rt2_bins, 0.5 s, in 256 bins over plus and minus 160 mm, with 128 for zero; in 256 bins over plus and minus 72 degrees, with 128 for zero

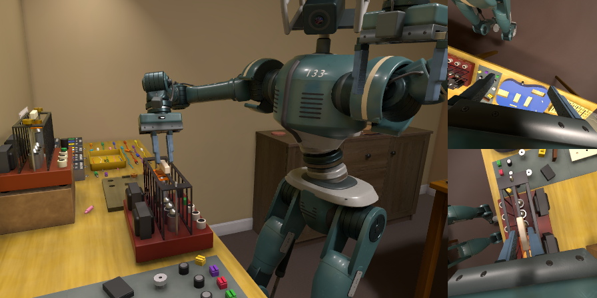R 444 -148 197, 7 37 -93, 98 -20 0, 24. L 252 332 408, 0 0 -100, 0 100 0, 110. Base. Camera 767 612 437, -54 -80 -25, -83 56 2

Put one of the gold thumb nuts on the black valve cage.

0 113 64 144 120 124 147 175 128 128 128 128 128 128 0 128 128 128
